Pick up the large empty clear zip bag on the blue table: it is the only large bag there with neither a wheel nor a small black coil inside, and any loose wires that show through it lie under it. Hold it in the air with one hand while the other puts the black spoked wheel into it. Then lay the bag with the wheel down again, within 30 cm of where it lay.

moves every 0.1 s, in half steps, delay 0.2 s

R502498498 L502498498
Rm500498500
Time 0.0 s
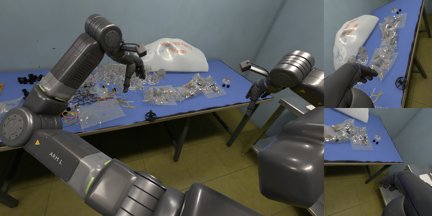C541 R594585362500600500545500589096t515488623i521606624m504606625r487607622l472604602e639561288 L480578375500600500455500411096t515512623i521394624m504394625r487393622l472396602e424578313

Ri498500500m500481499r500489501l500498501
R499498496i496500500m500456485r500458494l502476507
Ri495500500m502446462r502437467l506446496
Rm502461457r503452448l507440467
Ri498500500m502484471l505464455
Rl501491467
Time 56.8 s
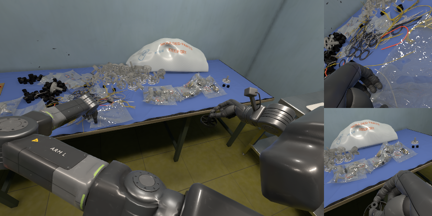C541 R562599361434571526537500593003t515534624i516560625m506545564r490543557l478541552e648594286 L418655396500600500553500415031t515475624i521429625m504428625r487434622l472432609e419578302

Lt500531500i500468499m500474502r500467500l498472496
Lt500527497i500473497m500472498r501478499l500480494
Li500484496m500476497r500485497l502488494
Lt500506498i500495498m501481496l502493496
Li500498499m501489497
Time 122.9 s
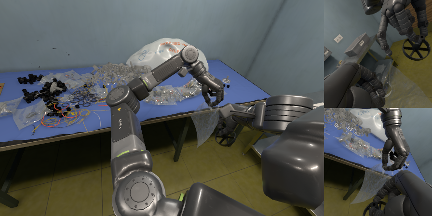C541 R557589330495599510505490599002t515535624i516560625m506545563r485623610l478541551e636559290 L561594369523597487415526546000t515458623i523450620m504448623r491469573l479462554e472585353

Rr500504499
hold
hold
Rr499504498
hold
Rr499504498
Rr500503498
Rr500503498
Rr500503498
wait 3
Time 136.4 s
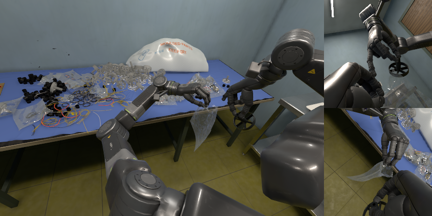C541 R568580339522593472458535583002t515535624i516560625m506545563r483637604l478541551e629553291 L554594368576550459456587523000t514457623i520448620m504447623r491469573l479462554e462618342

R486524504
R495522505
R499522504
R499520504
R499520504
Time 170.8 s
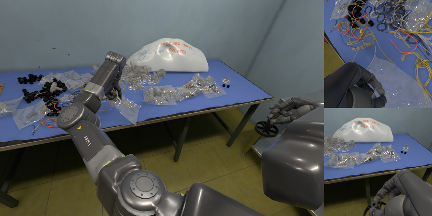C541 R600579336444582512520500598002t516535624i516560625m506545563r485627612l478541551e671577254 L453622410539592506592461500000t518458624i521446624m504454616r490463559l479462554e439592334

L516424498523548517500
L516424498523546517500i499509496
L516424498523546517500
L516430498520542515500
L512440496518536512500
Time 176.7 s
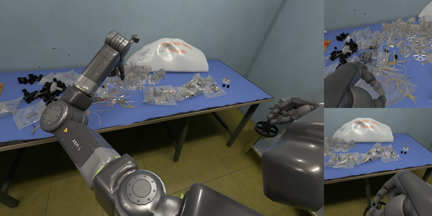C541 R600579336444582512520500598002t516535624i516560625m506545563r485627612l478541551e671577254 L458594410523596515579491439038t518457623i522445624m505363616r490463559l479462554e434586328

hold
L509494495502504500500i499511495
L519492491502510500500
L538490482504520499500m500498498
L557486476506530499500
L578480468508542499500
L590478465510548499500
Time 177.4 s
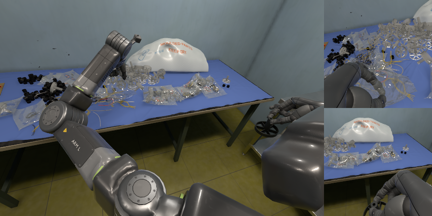C541 R600579336444582512520500598002t516535624i516560625m506545563r485627612l478541551e671577254 L463593408524596515573492432038t518457623i522445623m505363615r490463559l479462554e433586327

L597476462510554497500
L599478461510554497500
L599482461507552495500e503496504
L601488457507548495500
R496496501500502500500 L599494455505544493500
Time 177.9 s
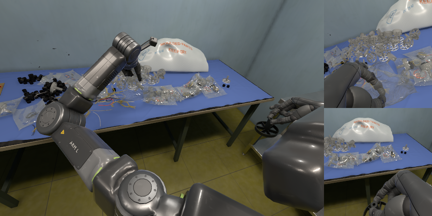C541 R600579336444582512520500598002t516535624i516560625m506545563r485627612l478541551e671577254 L486588400531594510538498408037t517456623i522445623m505363615r490463559l479462554e433586327

R489492508500504498500 L598502451503538492500
R475484520499506496500 L596508452501536490500
R462478532497506494500e471464551 L598512449499536490500
R448472546497510490500e457452567 L596512450499534490500
R437468556496512488500e441438577 L598512449498534488500
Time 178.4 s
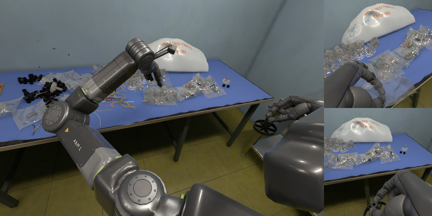C541 R597577339446583513523500597002t516535624i516560625m506545563r485627612l478541551e668573260 L510589390539592501505499400037t517456623i523445623m505363615r490463559l479462554e436587330

R432464560496514486500 L596512450498532488500
R434462560496514488500 L596512450499534490500
R439466553498512488500 L590510452499532490500
R450472544499510490500 L577510460501526492500
R462480532499508494500 L558506469501520494500e523508517
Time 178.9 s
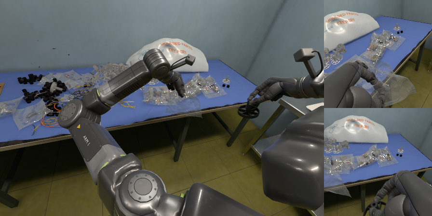C541 R581569354457589515533501594002t516535624i516560625m506545563r485627612l478541551e650558278 L536593377545588486473499404037t517456623i523445623m505363615r490463559l479462554e444591337

R475484520499506496500 L539502476499514496500
R489490510 L522498487
L509498493500502498500
R500498498
hold
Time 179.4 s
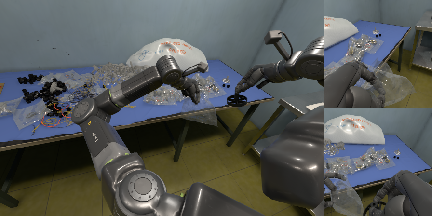C541 R575566360461591515537501593002t516535624i516560625m506545563r485627612l478541551e642554283 L545594372546587482463500407037t517456623i523445623m505363615r490463559l479462554e448592340

hold
hold
Lm499506503
Lm499512507
Lm499512506
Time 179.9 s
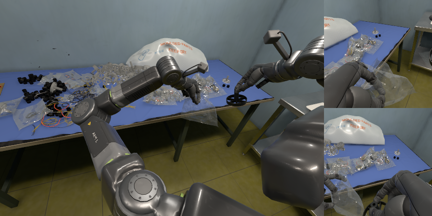C541 R575566360460591515537500593002t516535624i516560625m506545563r485627612l478541551e642554283 L545594372547586482463500407036t517456623i523445623m505364616r490463559l479462554e447592340

Lm499512506
Lm498512505
Lm497512504
Lm498513504
Lm499513503
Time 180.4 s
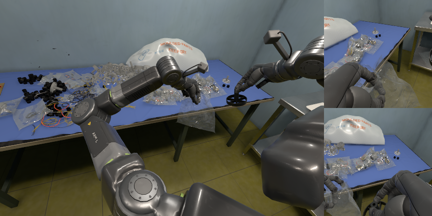C541 R575567360460591515537500593002t516535624i516560625m506545563r485627612l478541551e642554283 L545594372547586482463500407025t517456623i523445623m501387626r490463559l479462554e447592340

Lm500513502
Lm501513502
Lm501513501
Lm501513500
Lm501513500
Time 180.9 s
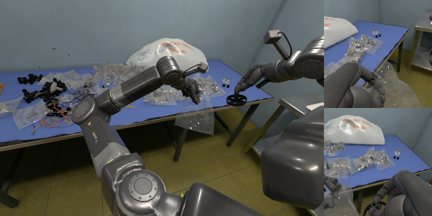C541 R575566360460591515537500593002t516535624i516560625m506545563r485627612l478541551e642554283 L545594372547586482463500407015t517456623i523445624m502407630r490463559l479462554e447592340

Lm501511499
Li498511495m500510499
L501498496m500510499
Lm500509500
Lm501508499
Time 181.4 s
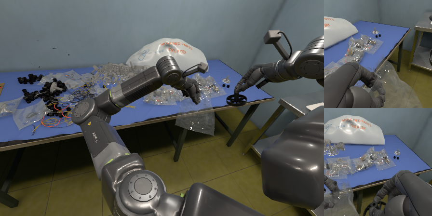C541 R575566360460591515537500593002t516535624i516560625m506545563r485627612l478541551e642554283 L545594372547586482463500407005t516455622i522445624m503425629r490463559l479462554e447592340

Lm501509499
Lm501509498
Li498511495m500509498
Lm500509498
hold
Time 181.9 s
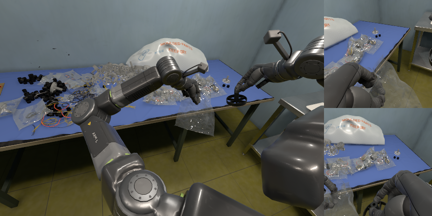C541 R575566360460591515537500593002t516535624i516560625m506545563r485627612l478541551e642554283 L545594372547586482463500407000t516455622i522445624m504441626r490463559l479462554e447593340

hold
hold
hold
hold
R501498496 L501498496502502500500
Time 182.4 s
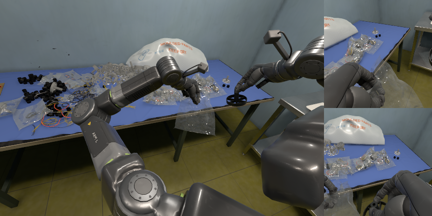C541 R575566360460591515537500593002t516535624i516560625m506545563r485627612l478541551e642554283 L545594372547587482463500407000t516455622i521445624m504444626r490463559l479462554e447593340

R503500493500498498500 L503500495504506497500
R503504492499494496500 L503504493509512495500
R502508488497490494500 L505508491513518490500
R504512485497488492500 L506512489518526485500
R505514481495484491500 L508514487522532483500
R505518477494482489500 L510516484524534482500
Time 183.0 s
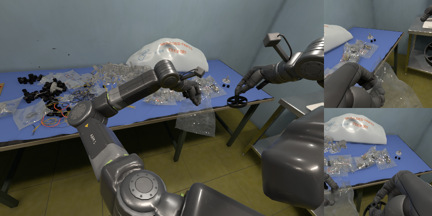C541 R575568358463592512532501595002t516535624i516560625m506545563r485627612l478541551e643555283 L546596371550585483453510412000t516455622i521445624m504444626r490463559l479462554e444594337

R504522473492478489500 L510516486523534480500
R506524471492476487500 L510516486523536480500
R506526471492476485500 L510516486525536480500
R506524471492476485500 L510516486525536480500
R506526471492476485500 L510518486523534480500
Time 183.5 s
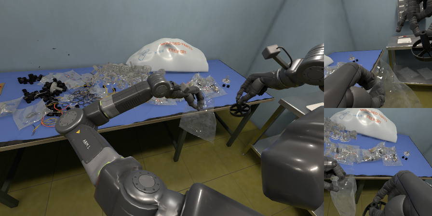C541 R577574352472596500515504599002t516535624i516560625m506545563r485627612l478541551e645557282 L549600368558580484433535435000t516455622i521445624m504444626r490463559l479462554e437598331

R506524473492476487500 L510516488524534482500
R504526471492476487500 L512516486526536482500
R504526471492476485500 L512516486526536482500
R504526469492476485500 L510518486525536480500
R504524471492476485500 L510516486525536480500
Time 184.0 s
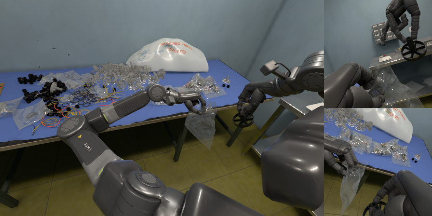C541 R578581345485598489495510599002t516535624i516560625m506545563r485627612l478541551e647559281 L552605365564574482425557466000t515455622i521445624m504444626r490463559l479462554e439606330

R504524471492474485500 L510518486525536480500
R506524471492476487500 L512516486526536482500e544554512
R504522473492478489500 L512516488524536482500e548546513
R505520477494482489500 L512514488524536482500
R503514481495486491500 L510514488522532485500
